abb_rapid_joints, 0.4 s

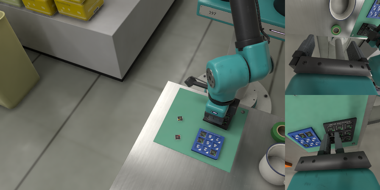R joints -26 60 87 -22 42 133, 660 58 30, 0 6 -100, -100 -2 0, 15. L joints -6 34 94 -24 57 20, 655 271 200, 0 0 -100, 0 -100 0, 94. Camera 1093 120 710, -47 -36 -81, -52 85 -8
T_ROB_R: MoveAbsJ [-26.4,60.0,87.4,-22.3,42.4,132.8], vmax, fine, tool0;
T_ROB_R: g_MoveTo 15.0;
T_ROB_L: MoveAbsJ [-6.2,34.1,93.8,-24.0,56.6,20.3], vmax, fine, tool0;
T_ROB_L: g_MoveTo 94.0;

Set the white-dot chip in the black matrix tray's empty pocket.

T_ROB_R: MoveAbsJ [-26.2,60.4,87.4,-22.5,42.0,132.9], vmax, fine, tool0;
T_ROB_R: g_MoveTo 13.8;
